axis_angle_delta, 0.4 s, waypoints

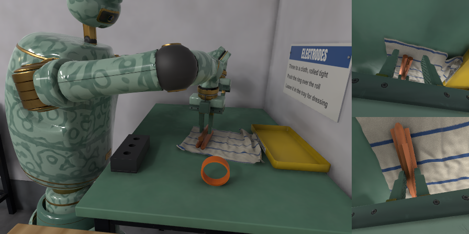R 509 6 906, 2 11 -99, 96 -27 -1, 18. L 546 164 942, -9 -32 -94, 96 -27 0, 46. Base. Camera 446 -752 1184, -5 95 -30, 100 6 3

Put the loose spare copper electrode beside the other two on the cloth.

right position: -0.3 0.2 -0.5; rotation: 0.83 0.22 0.50 0.2; gripper: 0.0
left position: 0.0 0.0 0.0; rotation: -0.06 -1.00 0.00 0.1
base: 0.0 0.0 0.0
